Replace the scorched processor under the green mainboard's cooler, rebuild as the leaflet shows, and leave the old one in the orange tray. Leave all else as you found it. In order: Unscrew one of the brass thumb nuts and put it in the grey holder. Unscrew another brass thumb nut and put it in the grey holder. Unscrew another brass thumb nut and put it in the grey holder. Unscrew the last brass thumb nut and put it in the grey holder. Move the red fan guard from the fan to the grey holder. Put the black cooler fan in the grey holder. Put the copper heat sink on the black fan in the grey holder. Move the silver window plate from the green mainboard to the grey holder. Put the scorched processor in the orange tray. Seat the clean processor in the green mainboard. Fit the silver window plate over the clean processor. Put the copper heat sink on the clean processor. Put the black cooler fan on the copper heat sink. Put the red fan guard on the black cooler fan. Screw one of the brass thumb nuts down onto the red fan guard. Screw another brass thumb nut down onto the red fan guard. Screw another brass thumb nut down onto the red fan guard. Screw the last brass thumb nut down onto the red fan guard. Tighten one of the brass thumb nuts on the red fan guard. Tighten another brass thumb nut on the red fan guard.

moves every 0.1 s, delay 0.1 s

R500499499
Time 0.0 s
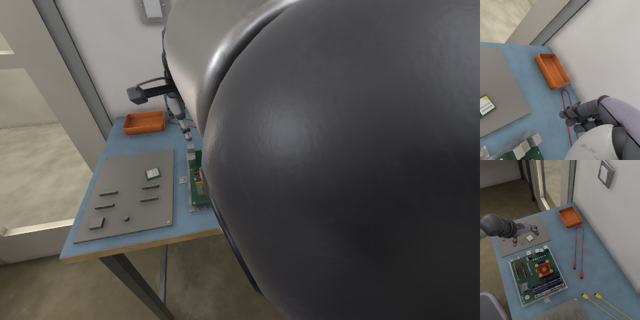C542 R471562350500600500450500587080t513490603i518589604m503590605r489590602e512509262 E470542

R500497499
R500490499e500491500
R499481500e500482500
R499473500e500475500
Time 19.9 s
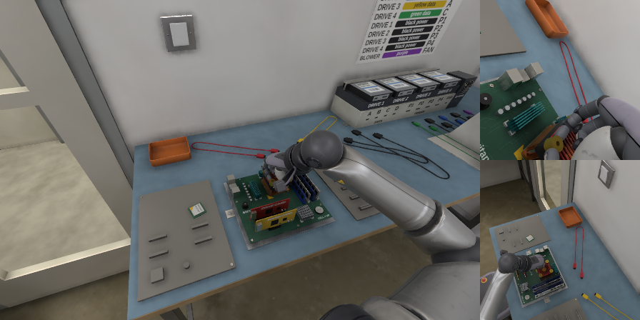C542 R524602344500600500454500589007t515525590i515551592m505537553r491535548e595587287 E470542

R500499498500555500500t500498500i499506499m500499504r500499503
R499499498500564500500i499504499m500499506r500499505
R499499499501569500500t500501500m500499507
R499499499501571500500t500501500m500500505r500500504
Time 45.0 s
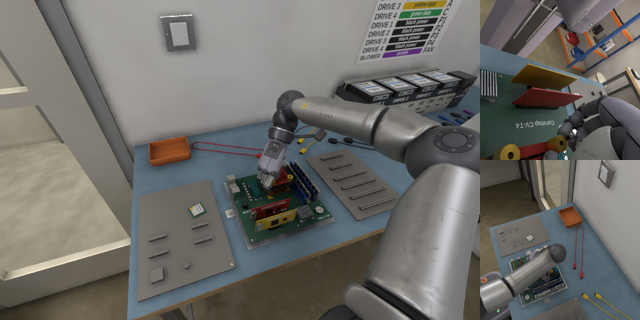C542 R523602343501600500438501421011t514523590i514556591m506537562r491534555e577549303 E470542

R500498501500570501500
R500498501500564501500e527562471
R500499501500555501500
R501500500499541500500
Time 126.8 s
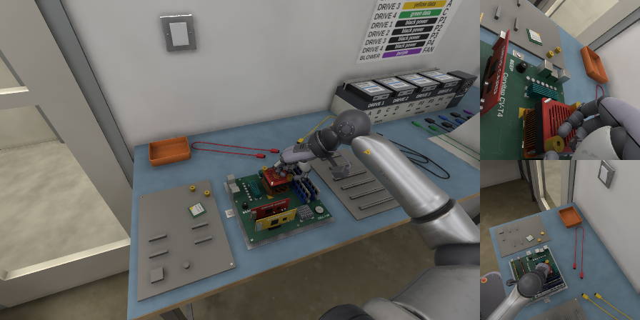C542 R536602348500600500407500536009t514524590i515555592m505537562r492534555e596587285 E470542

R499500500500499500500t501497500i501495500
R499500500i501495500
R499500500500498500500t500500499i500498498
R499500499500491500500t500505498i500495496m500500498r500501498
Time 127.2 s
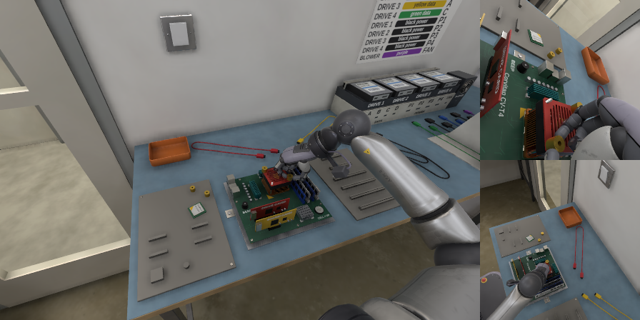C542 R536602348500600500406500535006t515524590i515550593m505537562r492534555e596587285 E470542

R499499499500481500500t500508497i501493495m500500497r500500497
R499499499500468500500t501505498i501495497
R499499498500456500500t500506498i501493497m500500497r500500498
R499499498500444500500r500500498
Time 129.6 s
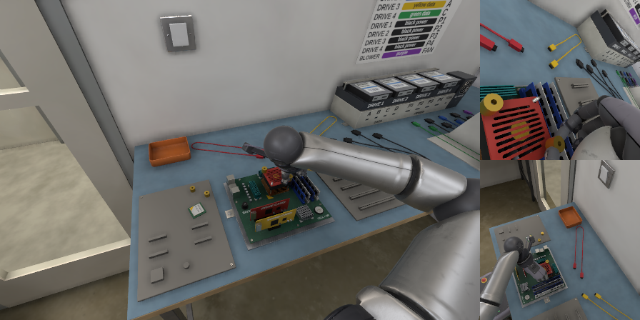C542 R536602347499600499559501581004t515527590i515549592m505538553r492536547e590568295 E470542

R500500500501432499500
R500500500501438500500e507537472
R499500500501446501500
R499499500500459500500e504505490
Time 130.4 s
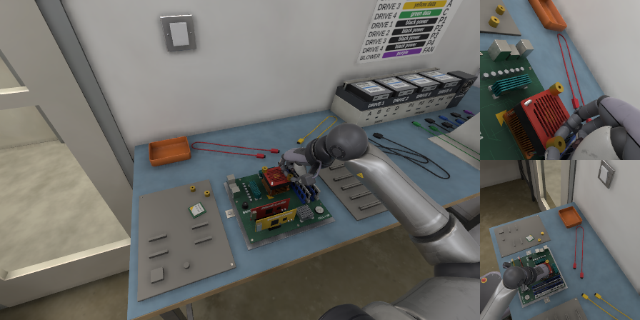C542 R536602348500600500443500582004t515527590i515549592m505538553r492536547e596592282 E470542

hold
hold
Rt500506497i501493496
R500499500500502500500t500502499i500497499
R500499499500510500500t500499500i500501500
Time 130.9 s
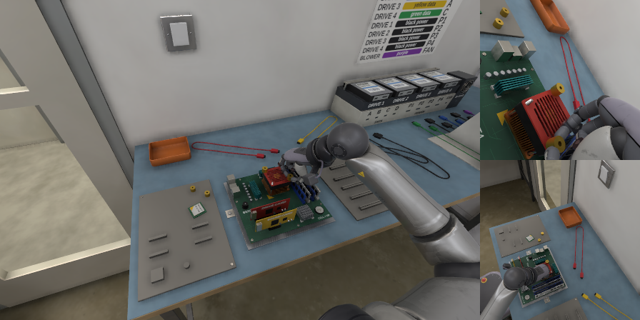C542 R536602348500600500441500581004t515527590i515549592m505538553r492536547e596592282 E470542

R500499499500519500500t500498500i500502500
R500499499500532500500t500496500i500504500
R500500499500543499500t500496500i500504499
R499500498500555500500t500498500i500503500
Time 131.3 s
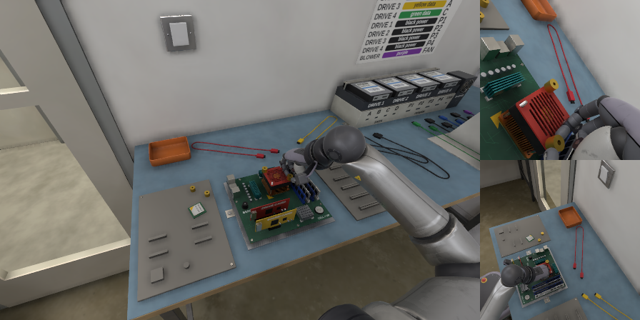C542 R536602348500600500459500591008t515525590i515552592m505538553r492536547e596591282 E470542

R499499498500564500500t499500500i499503500m500499504r500499504
R499499498500569500500m500498506
R499499499501571499500m500499506r500499505
R499499499501571499500m500500505r500499504
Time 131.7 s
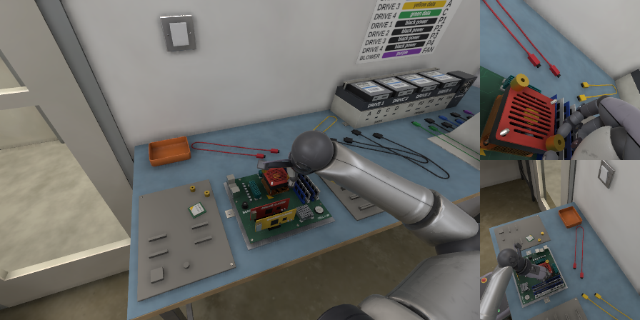C542 R536602347500600498531502595011t515523590i514555592m505537556r492535550e594578291 E470542

R498499498501571499500m500500504r500499504e461442534
R498499498501571499500e458444527
R498498498501571499500e455446520
R498498499500571499500e454447513
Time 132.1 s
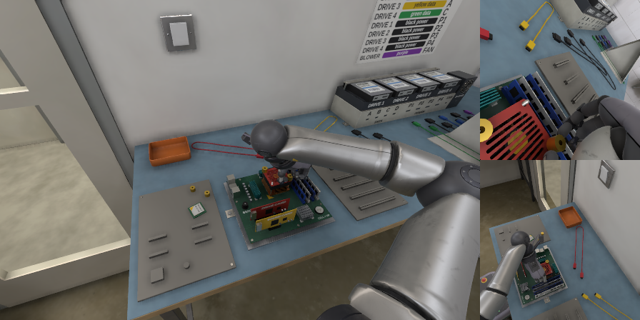C542 R536602346500600499593501538010t515523590i514556592m505536562r492534555e581557303 E470542

R498499499500571499500e453450506
R498498499501571499500e452454502
R498498499501571500500e458466500
R497497500501571500500
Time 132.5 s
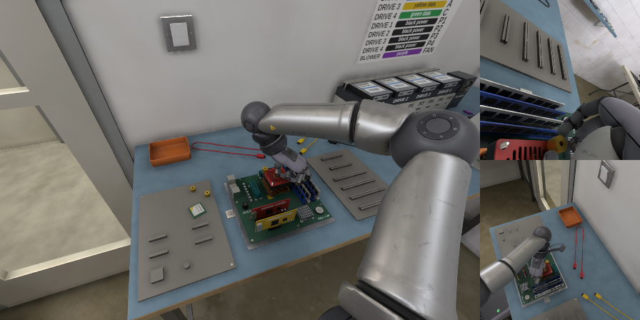C542 R536603346501600499588499453010t515523590i514556592m505536562r492534555e564539306 E470542

R497498500501570500500
R498499500500570500500
R499500500500570500500e526513496
R499499500500570500500e544523490
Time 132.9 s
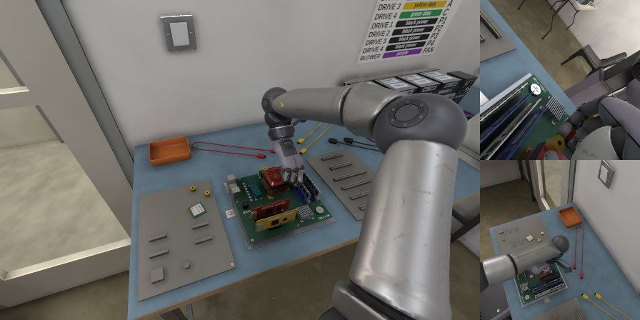C542 R535602347500600500520500402010t515523590i514556592m505536562r492534555e560537307 E470542

R499499500500570500500e560539483
R500499500500570500500e569557476
R500500500500570500500e567579471
R498499500500570500500
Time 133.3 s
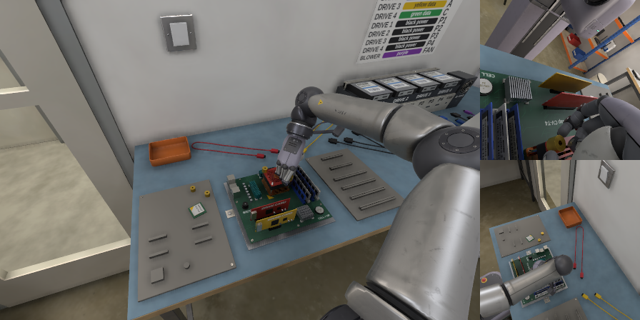C542 R535602347501600500438501421010t515523590i514556592m505536562r492534555e578548302 E470542

R497499500500570501500e536596470
R497499501500564501500e522573470
R502499501499558501500
R504499500500545501500
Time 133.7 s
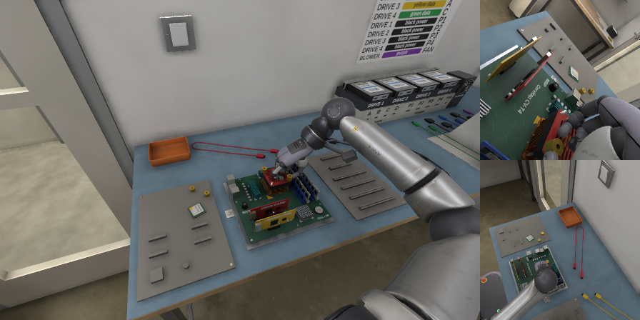C542 R534602348501600500400501490011t514522590i514556592m505536562r492534555e593579292 E470542

R502498499500529500500
R500500500500515500500
hold
hold
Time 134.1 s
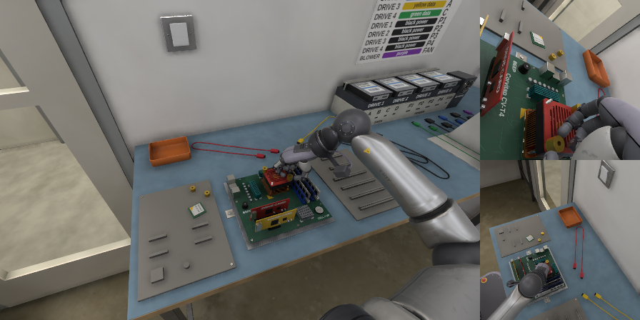C542 R536602348500600500406500534011t514523590i514556592m505536562r492534555e595587286 E470542

hold
R499500499t500504501i500495500
Ri501495500
R499500499t500504500i501494500
Ri501494500
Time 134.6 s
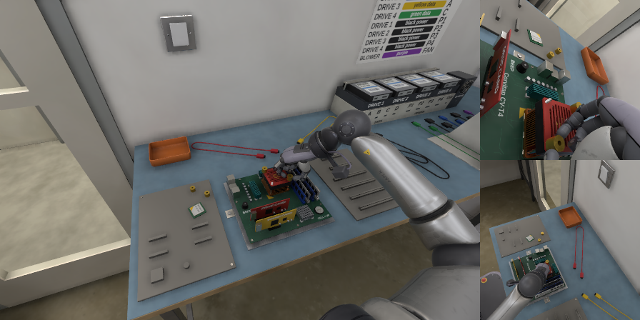C542 R536602348500600500406500535006t514525591i515553592m505536562r492534555e595588286 E470542

Rt500497500i500494500
R499500499500498499500t500500499i500498498
R499500499500490499500t501505497i501495496m500500498r500500498
R499500499500481500500t501509496i502492494m500500497
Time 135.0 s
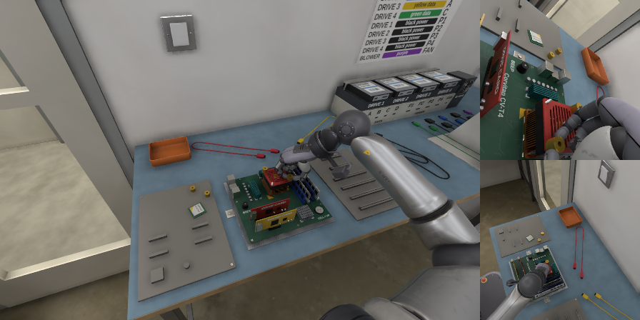C542 R536602348500600500406500535005t514525591i515549593m505536562r492534555e596588286 E470542

R499499499500468500500r500500497
R499499499500457500500t501509497i502490495m500500497
R499499498500444500500r500500498
R499499498500436500500m500500497r500500498
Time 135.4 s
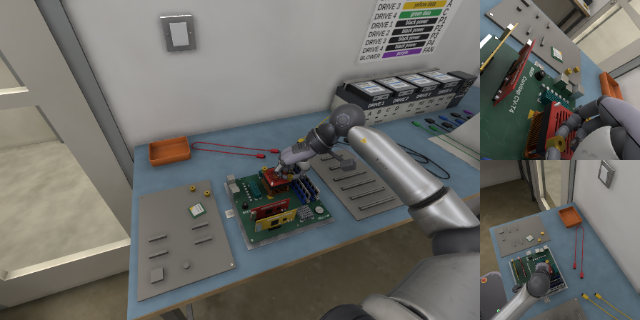C542 R535602348500600500400500501003t515527590i516549591m505536559r492534552e594581290 E470542

R499499498500431500500t501508496r500500498e466445536
R499499497500430500500
R499500497500429500500m500500498r500500498
R500499497499429500500
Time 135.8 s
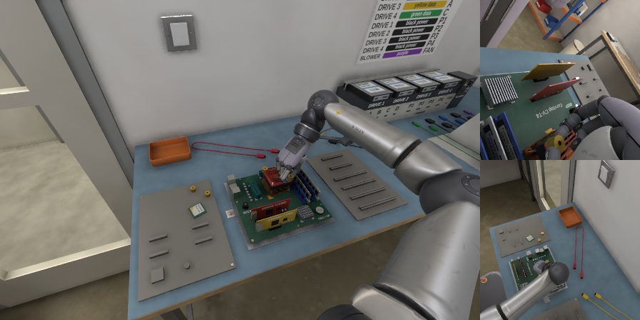C542 R535602347501600500430500428003t515527590i516549592m505536556r492534550e584562302 E470542

R500499497499430500500
R500499498500430500500m500501498r500501499e468474512
R501499498500430500500e472465503
R501499498500429500500e473455494
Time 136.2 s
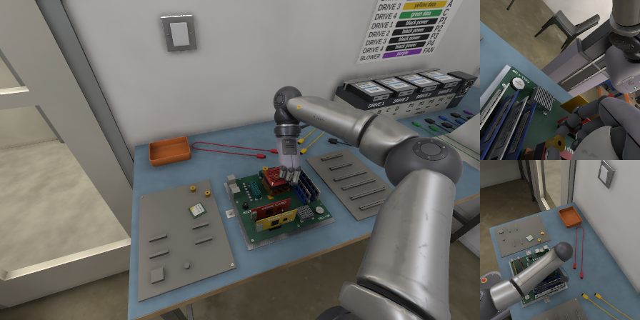C542 R535602346500600500510500401003t515527590i516549592m505537554r492534548e571553310 E470542

R501499499500429500500e475451486
R501499500500429500500r500501499e482453479
R502499500500430500500
R502499500499430500500
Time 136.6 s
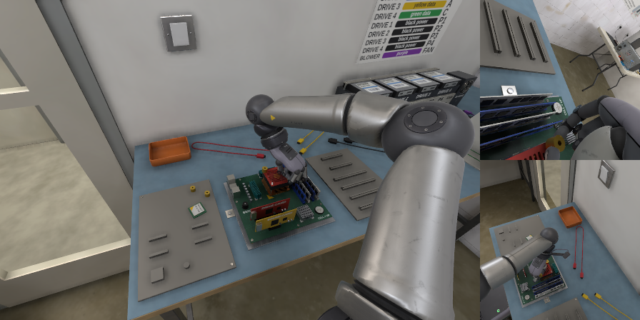C542 R536602346500600500583500444003t515527590i516549592m505537553r492535548e562537306 E470542

R501499501499430500500
R501499501499432500500
R499499500500443500500e544520480
R499499500500455500500e547546490
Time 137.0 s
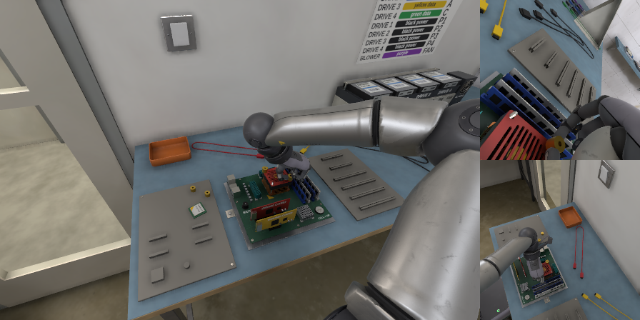C542 R537602347500600499596500527004t515526590i516548592m505537553r492536547e571534298 E470542

R498500500500464500500
R499500500500468500500
R498500500500464500500
R498499500500454501500e522600488
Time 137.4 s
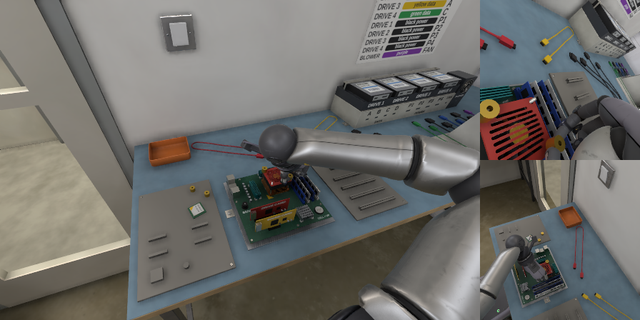C542 R536602347500600499571500571004t515527590i516549592m505537553r492536547e587554295 E470542

R498500500500445501500e516589477
R500500500500438500500e516565466
R500500500501436499500
R500498501501440499500
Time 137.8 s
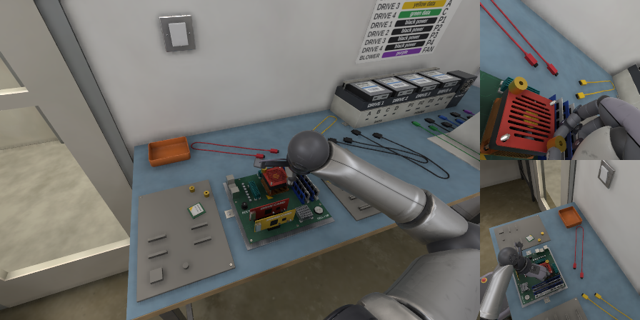C542 R536602347499600499515501599003t514527590i516549592m505537553r492536547e594585289 E470542

R500497501501449500500e504514484
R499496500500462500500
R499497500500474500500e503496496
R499498500500486500500
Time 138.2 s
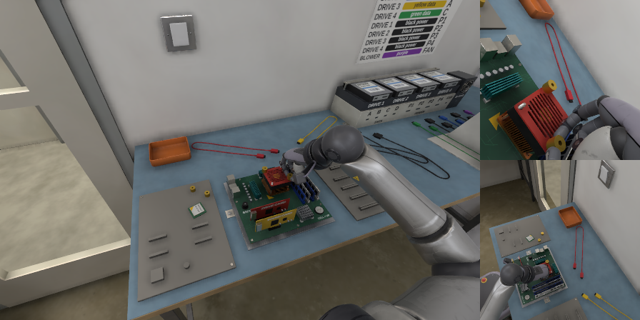C542 R536601348500600500452500588003t515527590i516549592m505537553r492536547e596592282 E470542

hold
hold
hold
R499494499
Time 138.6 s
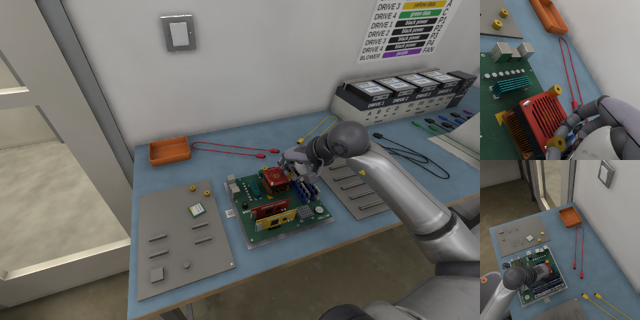C542 R536601348500600500441500581003t515527590i516549592m505537553r492536547e596591282 E470542

R499488499t501506498i501491495r499501500
R496482500i501492495
R492482500t502505498
R483486501500501500500t501505498i501493496
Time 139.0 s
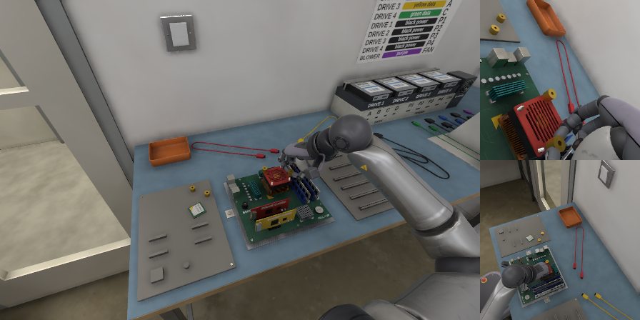C542 R535597348500600500441500581004t515527590i516549592m505537553r491536547e596589283 E470542

R473493501500502500500
R460497501500503500500
R449499502500503500500t500505498
R441500502500503500500
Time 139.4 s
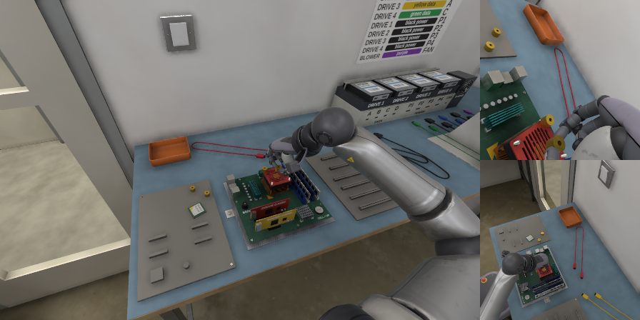C542 R525594348500600500444500583004t515526590i516549592m505537553r491537547e595582288 E470542

R437500502500503500500
R436500502500504501500
R436500502500504501500
R436500502500504501500
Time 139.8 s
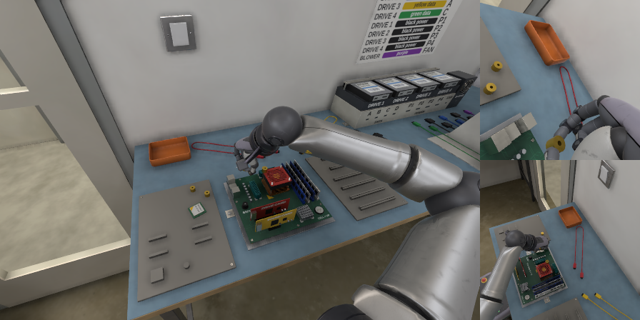C542 R504594349501600499447501585004t515526590i516549592m505537553r491537547e586563299 E470542

R436500502501503501500
R435499502501503501500
R436500502501503501500
R438507502500504500500
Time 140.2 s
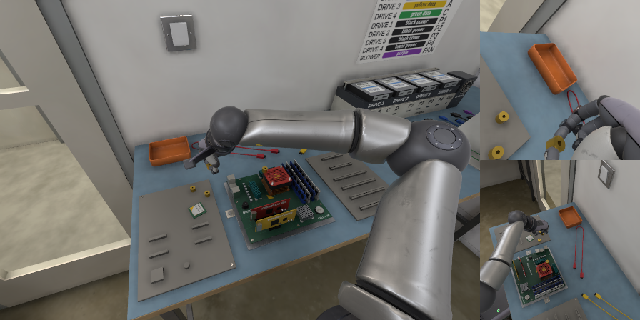C542 R481594350501600500451501587004t515526590i516549592m505537553r491537547e568546308 E470542

R443517502500504500500e443492516
R459533501
R476546501
R491547500
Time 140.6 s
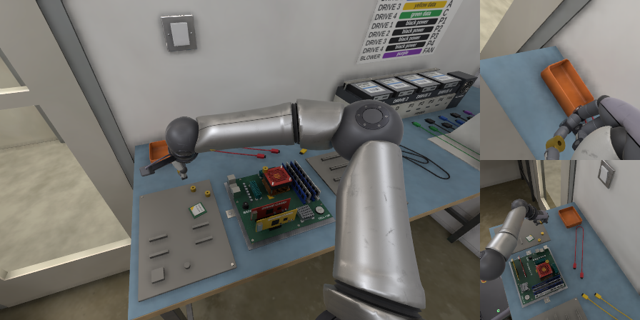C542 R464602351501600499454501589004t515526590i516549592m505537553r491537547e548542314 E470542

R497540499
R499528499
R499518499
R500508499
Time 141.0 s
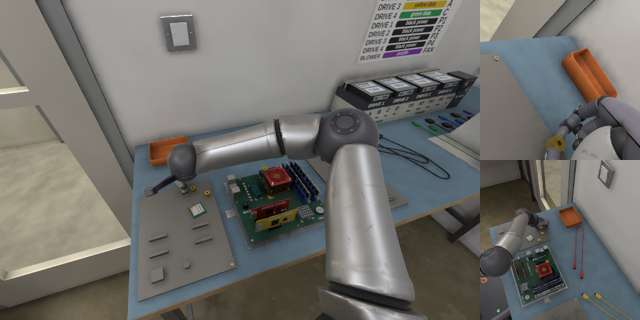C542 R462616351501600499454501589004t515526590i516549592m505537553r491537547e543546317 E470542

hold
R500500499
hold
hold
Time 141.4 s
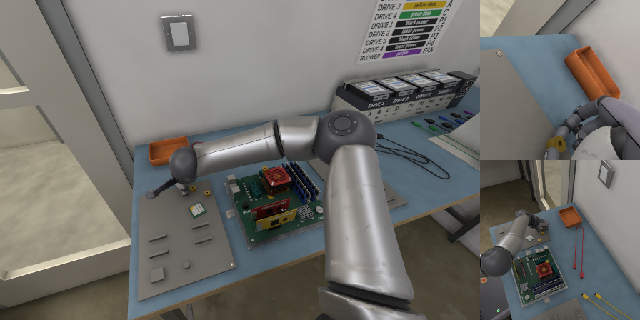C542 R462617351500600500454501589004t515526590i516548592m505537553r491537547e543547318 E470542

Rt500502499i500497498
Rt500501500i500500501
R499500499500499500500t500499500i500502500
Rt500497500i500503500
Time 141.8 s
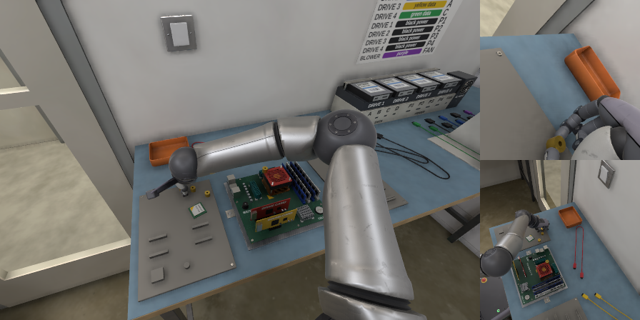C542 R462617351501600500454501589005t515526590i516549592m505537553r491537547e543547318 E470542

Rt500495501i500504500
R500498500t499494501i499508500m500499502r500499502
R500488499500504500500t499498500i498508500m500500505r500499504
R500476499500508500500i498507500m500499507r500499504
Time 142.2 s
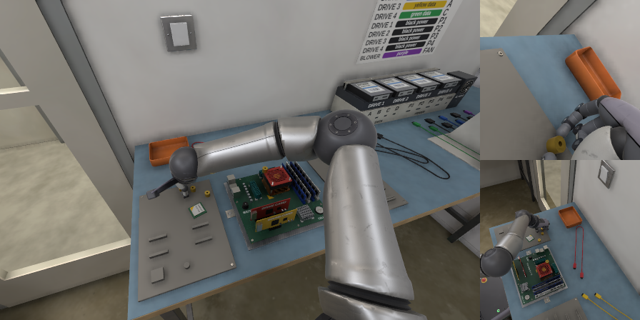C542 R462617351500600499454501589013t515520591i515555592m505537554r491536548e543547318 E470542

R500460499501514500500i499501500m500500505r500499505
R504449499501520500500t500501500i500499500m500500504
R514450500500532500500m500500503r501499503
R526459501500544500500r501499502e495480489
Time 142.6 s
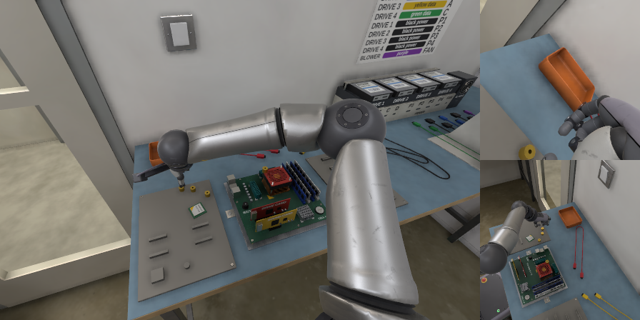C542 R463603351500600500472500596013t514521590i514558592m505536561r491535554e543542315 E470542

R539474502500555499500
R547486503500561499500
R553494503500565499500
R555496503500566499500
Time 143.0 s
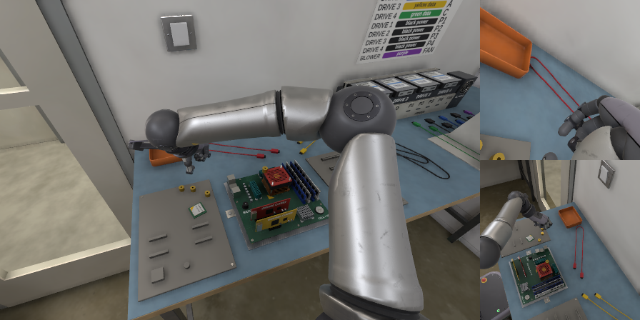C542 R477594353499600499537501593013t514521591i514558592m505536562r492534555e541536312 E470542

R556498503500566499500e496496498
R556498503500566498500e494489493
R555498503500565498500e491485490
R552497503500562498500e490486490
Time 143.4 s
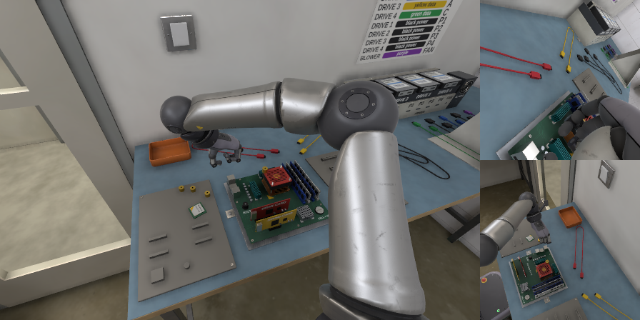C542 R497594354499600499593501537013t514522591i514558592m505536562r492534555e540534310 E470542

R540497502500554499500e491493494
R528498502500546499500e488497497
R516500501500540499500e487502502
R509501500500537499500
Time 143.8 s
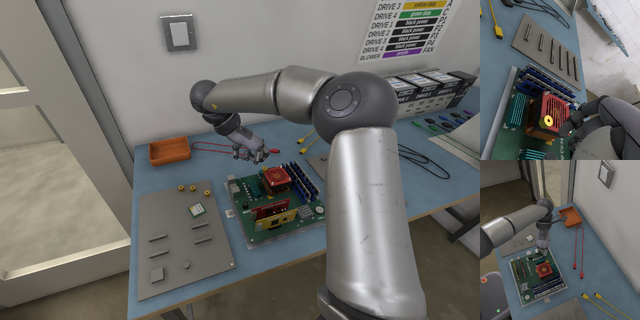C542 R510593355500600499596500473013t514522591i514558592m505536562r492534555e536530308 E470542

R505502499500537499500
R504502499500539500500
R505502499501546500500
R505502500501554500500
